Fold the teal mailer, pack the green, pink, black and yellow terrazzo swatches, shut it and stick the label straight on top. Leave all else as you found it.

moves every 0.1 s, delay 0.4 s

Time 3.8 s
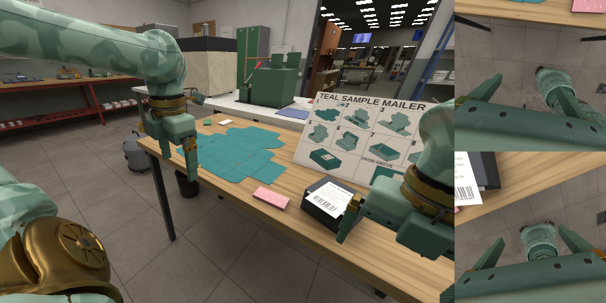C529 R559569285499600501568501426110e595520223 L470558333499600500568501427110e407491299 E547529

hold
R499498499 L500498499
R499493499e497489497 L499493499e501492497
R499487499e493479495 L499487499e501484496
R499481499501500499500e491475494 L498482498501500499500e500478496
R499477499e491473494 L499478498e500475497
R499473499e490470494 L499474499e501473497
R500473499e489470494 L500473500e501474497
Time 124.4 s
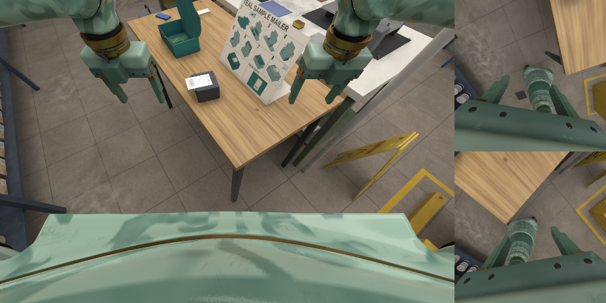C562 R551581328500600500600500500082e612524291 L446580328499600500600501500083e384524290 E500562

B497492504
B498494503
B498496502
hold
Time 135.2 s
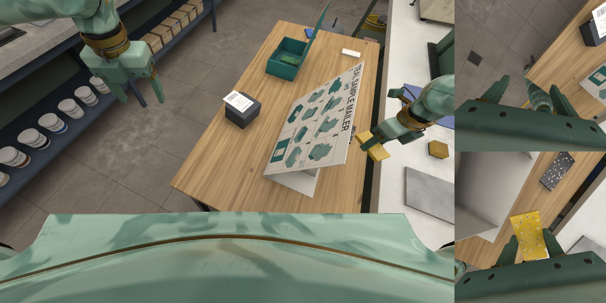C562 R615619317500600501595500532050e635539252 L446580328499600500600501500083e384524290 E500562

R462457504499503500500e495490523
R453466506499504500500
R446477506499504500500
R442487506499504500500
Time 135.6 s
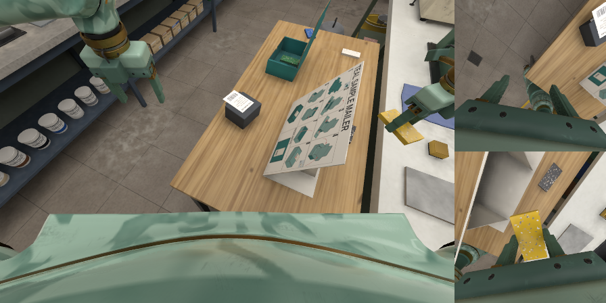C562 R613593317500600501595500530050e636535249 L446580328499600500600501500083e384524290 E500562

R439493507500504500500
R438497507500504501500
R438499507500504501500
R438500506500504501500
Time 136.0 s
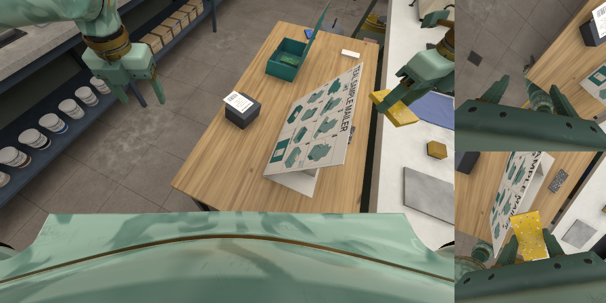C562 R596577319501600500597499525050e633532261 L446581328499600500600501500083e384525291 E500562

R438504507500504501500
R440509507500504501500e461490539
R442518506501503501500
R444526506501503501500
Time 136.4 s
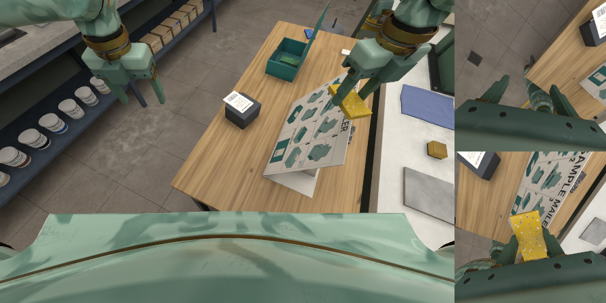C562 R566575323501600499598499518050e622529280 L446581328499600500600501500083e384525291 E500562

R446531506500503501500
R447533506501503501500
R446533506501503501500
R446533506501503501500e452525517
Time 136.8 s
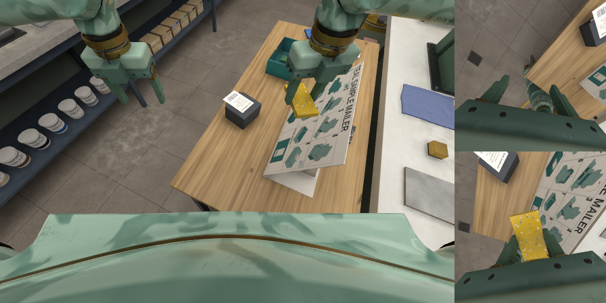C562 R540579326501600499599499512050e605525297 L446581328499600500600501500083e384525290 E500562

R448535506501503501500
R451538506501503501500
R459544505
R467550504501502501500
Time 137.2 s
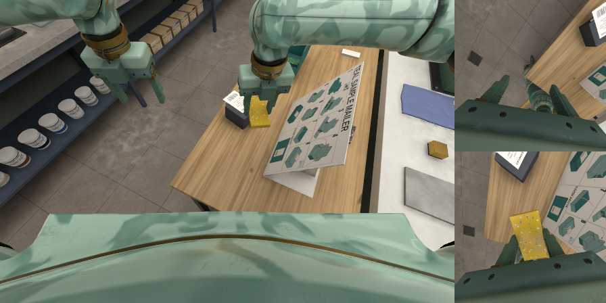C562 R520591329501600499600499508050e585532309 L446581328499600500600501500083e384524290 E500562

R474555503
R477557503501501501500
R481556503501501501500
R485553502501501501500
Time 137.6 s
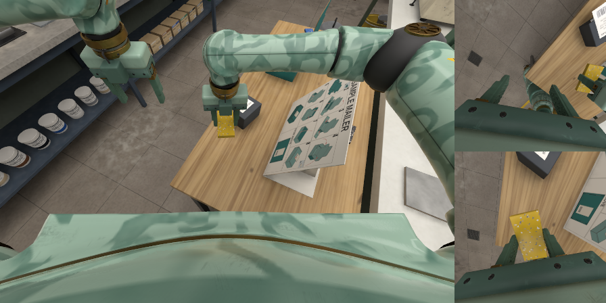C562 R497610332501600499600499504050e564544312 L446581328499600500600501500083e384524290 E500562

R491547501
R497541501501500501500
R500532501
R501523500501500501500
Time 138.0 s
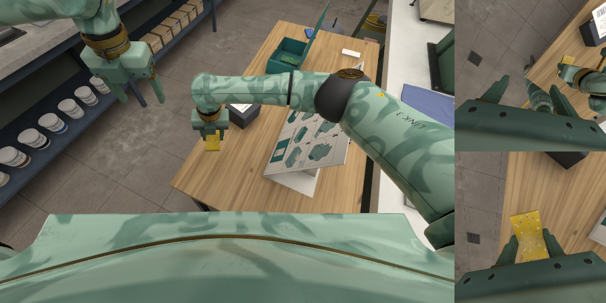C562 R486635333501600499600499501050e550560308 L446581328499600500600501500083e384524290 E500562

R501514500
R500508500501500500515
R500503500
R501501500500500500500
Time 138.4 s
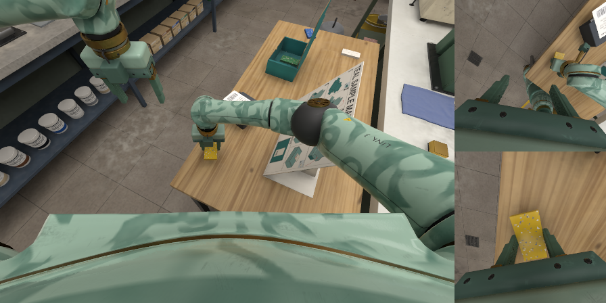C562 R484651333501600499600499501050e542570302 L446581328499600500600501500083e384524290 E500562

hold
hold
hold
hold
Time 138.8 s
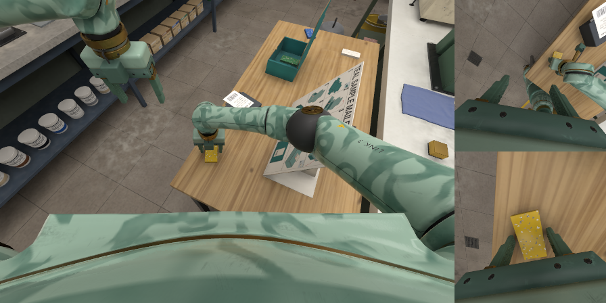C562 R484657333500600500600500501065e541572301 L446581328499600500600501500083e384524290 E500562

hold
R500494499
R501486499
R504473500
R508460500500501500500
R513450499500502500500
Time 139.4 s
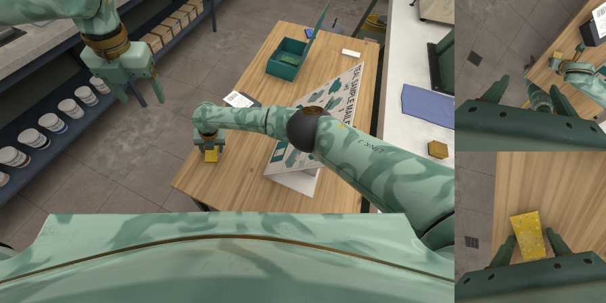C562 R484657333500600500600500501065e541573301 L446581328499600500600501500083e384524290 E500562

R517445498501502499500
R519442498501503499500e528462515
R521442499500503499500e528459512
R527446500500503499500
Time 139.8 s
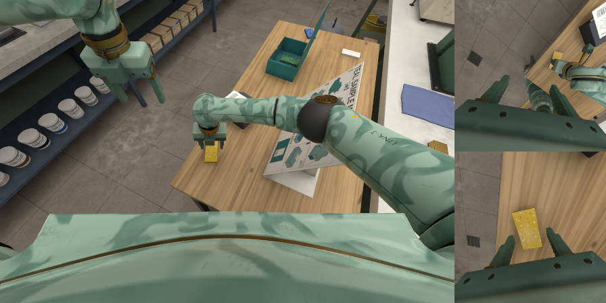C562 R486646333500600500600500500065e548567305 L446581328499600500600501500083e384524290 E500562

R534452501500503499500
R543460503501504499500
R551466504501505499503
R555469505501505499500
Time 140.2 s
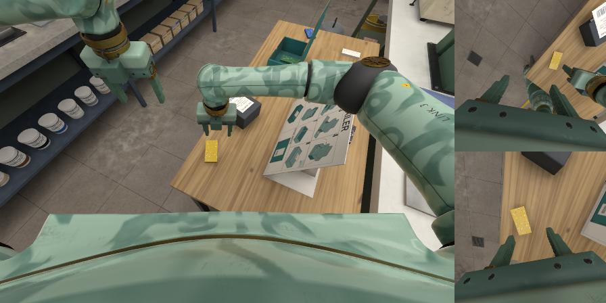C562 R493621333500600503600500496065e561552311 L446580328500600500600500500083e384524290 E500562

R556470505501505499500
R557471505501505499500
R557471505502505499500
R556470505502505499500e543488473
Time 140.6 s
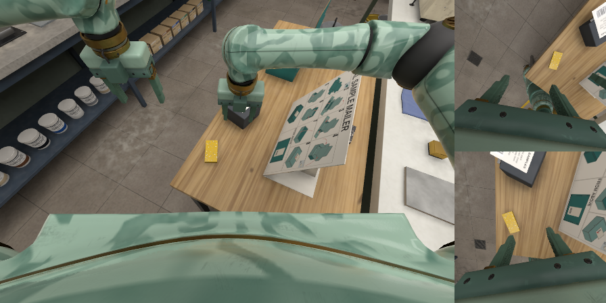C562 R511603334500600505600500490068e579539310 L446580328500600500600500500083e384524290 E500562

R557470505501505499503 L501500500
R557472506501505499500 L506506500
R557475507502505499500 L514514501
R560482509502506499500 L525524503
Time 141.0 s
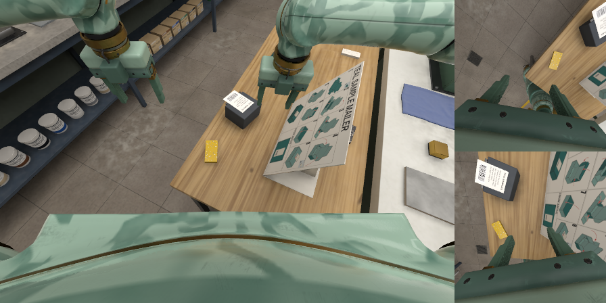C562 R535590336501600508599500483068e599530302 L446580328500600500600500500083e384524290 E500562

R562489510502507499500 L534533505
R563495512503507498500 L539539506500499500500
R563498513503508498500 L540542506
R563499513503508498500 L536545505
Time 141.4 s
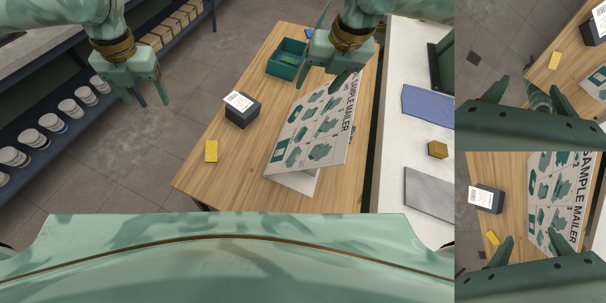C562 R559579339502599511597500476071e615527289 L449584328499600500600501500083e386526293 E500562

R564499512504508498500 L532547504
R563501512504507498500 L527551503
R561505511504507498500 L523554503
R555516509503508498500 L521554503
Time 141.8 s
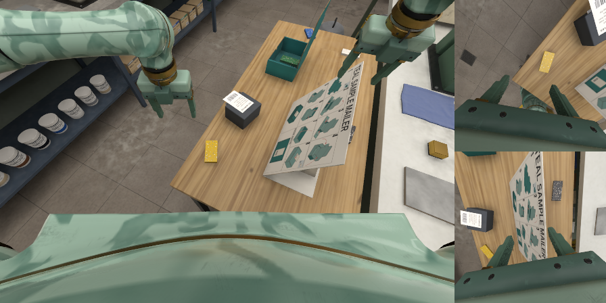C562 R586576343505599514594500465071e624528277 L465600331499600499600501500083e399534302 E500562

R548528507503508498500 L519549503
R540540505503507498500 L514538502
R530549503503505498506 L509525501
R518556502503503499500 L504512501
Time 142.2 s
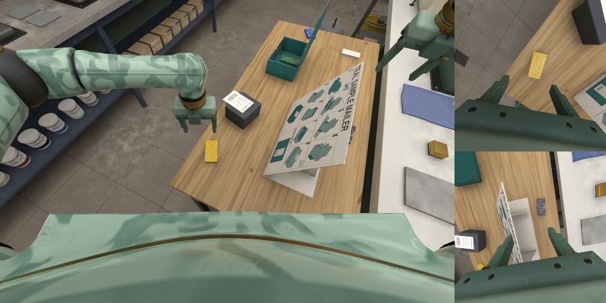C562 R610576348509598518590500457071e629531270 L476619332499600499600501500083e412549307 E500562

R507559503502502499504
R499561504
R496562505e490519515
R495560506e488520516
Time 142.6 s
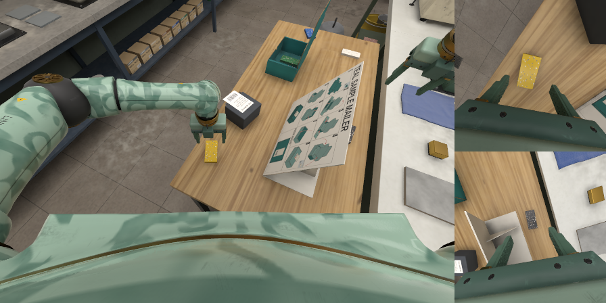C562 R631593350513597520585500447076e630536268 L484639333499600499600501500083e421560306 E500562

R494555506e486523517
R494543505e487520513
R495528504e489513511
R497514502e494507505
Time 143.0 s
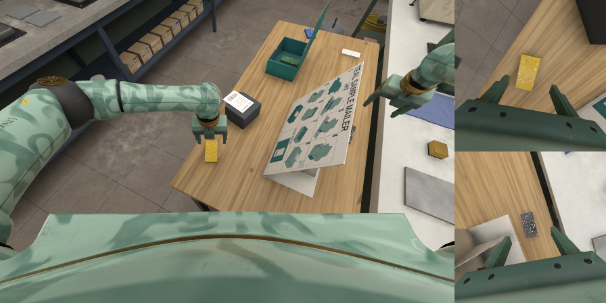C562 R633619352514597521583499445080e627545272 L484640333500600500600500500083e421560306 E500562

hold
hold
hold
hold
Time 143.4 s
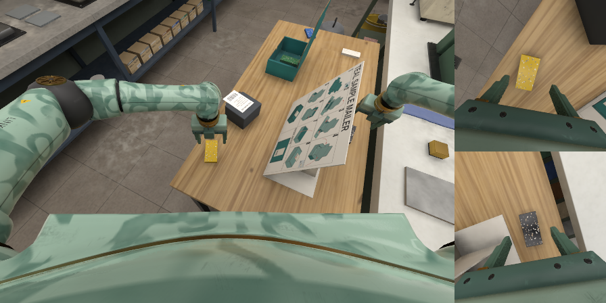C562 R632638354514597521584499445080e621552278 L484640333500600500600500500083e421560306 E500562

hold
R500506500 L498506499500499500496
R500514500500500500492 L497514499500499500490
R499523501 L495524499
R499529501500500500496 L494530499500500500496
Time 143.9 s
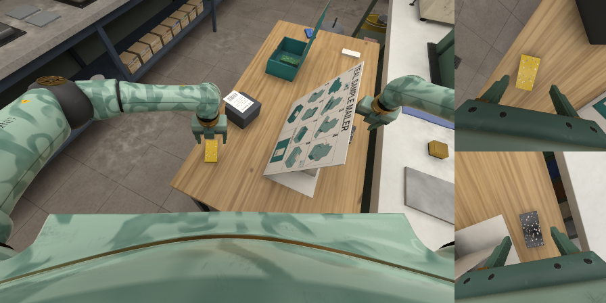C562 R631639354515597521584500445080e621553278 L484640333500600500600500500083e421560306 E500562

R499528500 L496528499
R500523500 L498523500
R500516500 L499516500
R500510500 L500509499
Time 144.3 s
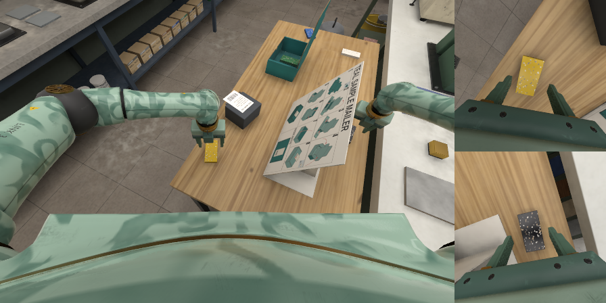C562 R631645354514597521584500445072e619557280 L483646333500600500600500501073e422564305 E500562

L500504499
hold
hold
R500500499500500500475 L500499500501500500474
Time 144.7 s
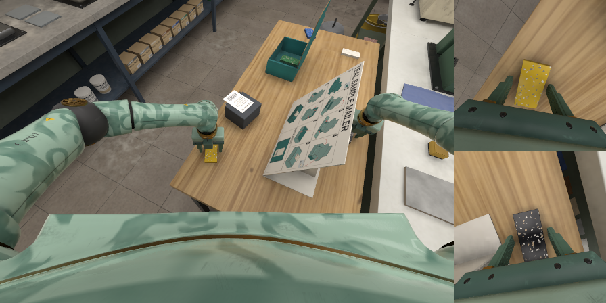C562 R631656355514597521584500445068e613563283 L482657333499600499600501501069e424570303 E500562

hold
L499499500500500500500
hold
hold
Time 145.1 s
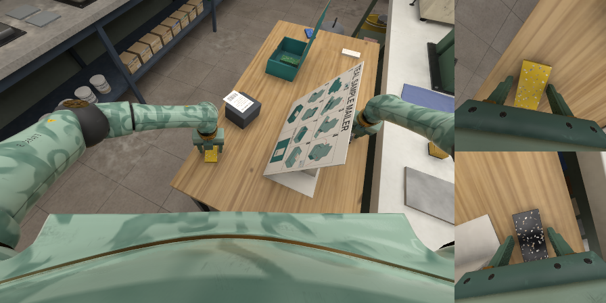C562 R631656355514597521584500445068e612564284 L482657333500600500600500501064e424570302 E500562

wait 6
L500499500
hold
hold
R500494500 L500495500
R500487499 L500489500
R501474498 L500478499
R501463496 L499469499
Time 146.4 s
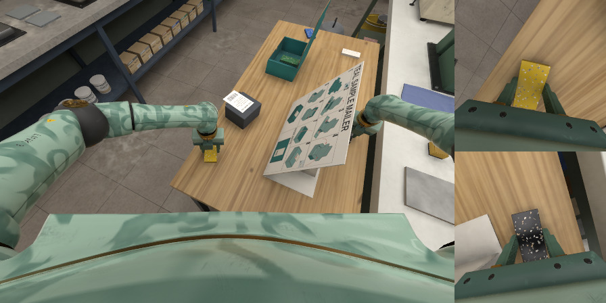C562 R632656355514597521584499445049e612564283 L482657333500600500600500501049e424570302 E500562

R502454495 L496462498
R502449494e520470485 L490459497
R502444494 L480458497
R502442494 L470458496
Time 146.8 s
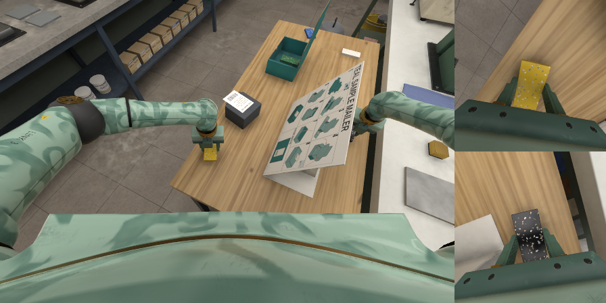C562 R632651354515597521584499445049e616560281 L482652333500600500600500501049e422568303 E500562

R501440494 L464458494
R500438495 L462458494
R500437495 L461458494
R499438495 L461458494
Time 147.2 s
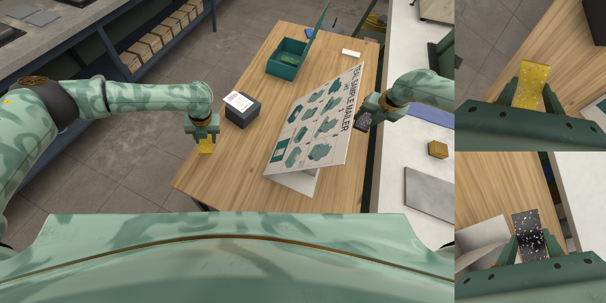C562 R632633353515597522584500445049e625548274 L479638332500600501600500501049e413557305 E500562

R491442493500498500500 L463460494499501500500
R481447490500496500500 L466464495
R469453488499493500500 L474473496
R459461485499491500500 L483482498
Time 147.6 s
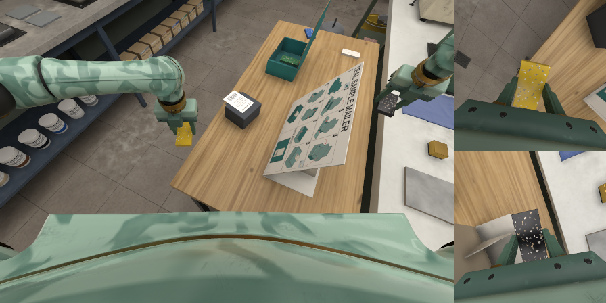C562 R632604350514597522584500445049e630539268 L461617330500600501600500501049e397546300 E500562

R451472485500490500500 L491491499
R446483484499490500500
R442491484499489500500e497493508
R440496485499488501500e496493512 L500499500
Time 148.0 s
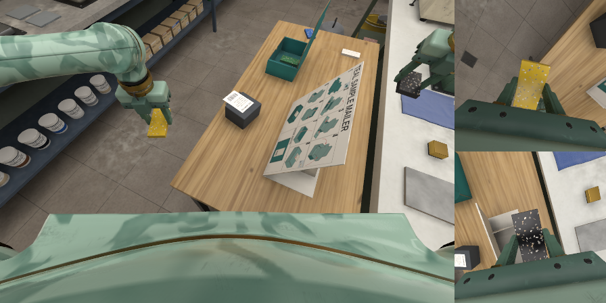C562 R625581346513597523587500450049e632534264 L447603328500600500600500500049e385537292 E500562

R439499484499487501500e493494516
R438501484499487500500
R439502485500487500500
R440505485500487501500
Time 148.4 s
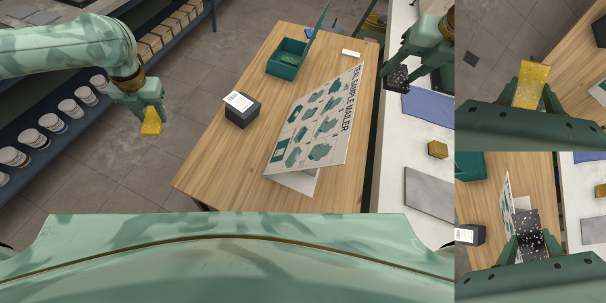C562 R605574341511596524592499462049e631531265 L445600328500600500600500500049e384535291 E500562

R441506486500488501500
R445506488499489501500
R458505491499491501500
R473503494500494500500
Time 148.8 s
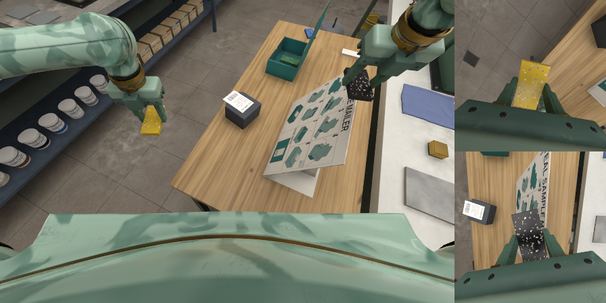C562 R576574334506596526598499482049e627528274 L445600328500600500600500500049e384535291 E500562

R487501496
hold
R500499499500499501500
hold
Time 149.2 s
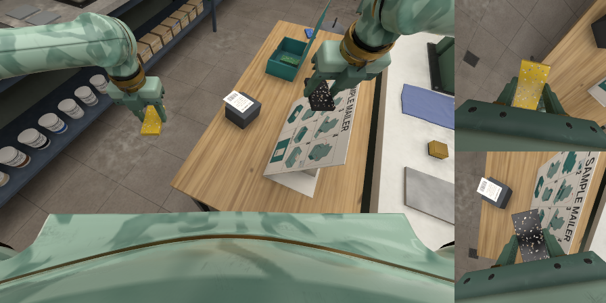C562 R554576329501597525600500498049e618527286 L445600328500600500600500500049e384535291 E500562

hold
hold
B500502498
B499505495
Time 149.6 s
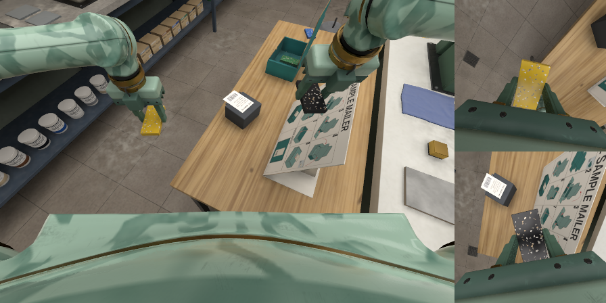C562 R550577329500597526600500501049e616527288 L445600328500600500600500500049e384535291 E500562

B497510491
B496514487
B496518483
B495522480
B494526476
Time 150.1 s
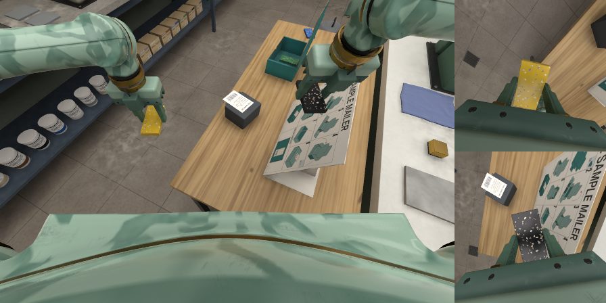C562 R550577329499597526600500501049e616527287 L445600328500600500600500500049e383535291 E500562

B493530473
B492534470
B491536467
B491539464
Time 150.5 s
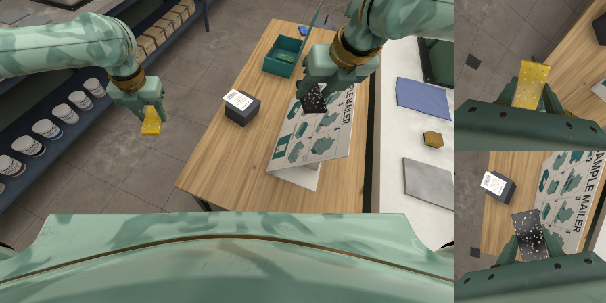C562 R550577329499597526600500501049e616527286 L445600328500600500600500500049e383535291 E500562

B491542462
B490545460
B489547457
B489548455
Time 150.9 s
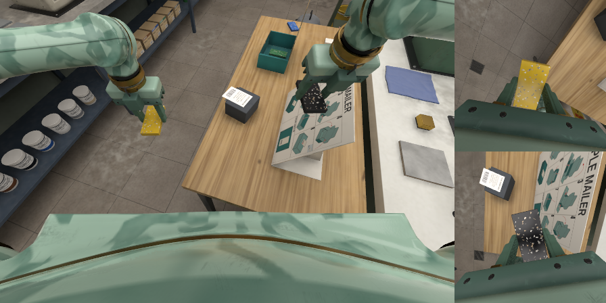C562 R550577329500597526600500501049e617527287 L445600328500600500600500500049e384535291 E500562

B489550455
B489551454
B489552453
B489552453
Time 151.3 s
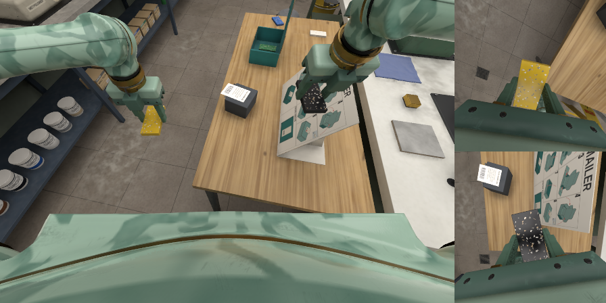C562 R550577329499597526600500501049e616527287 L445600328500600500600500500049e384535291 E500562

B489553452
B489552452
B489551453
B489551454
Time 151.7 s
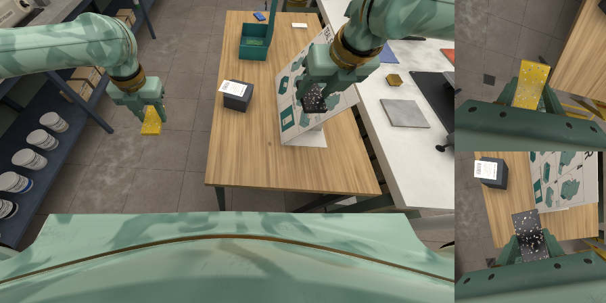C562 R550577329499597526600500501049e616527287 L445600328500600500600500500049e384535291 E500562

B489550455
B490547457
B490545459
B490543461
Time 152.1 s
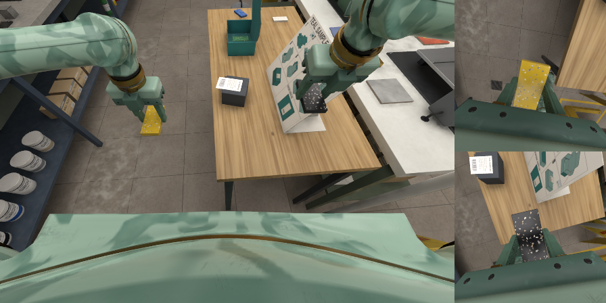C562 R550577329500597526600500501049e617527287 L445600328500600500600500500049e384535291 E500562

B491541463
B491538466
B492534469
B493531472
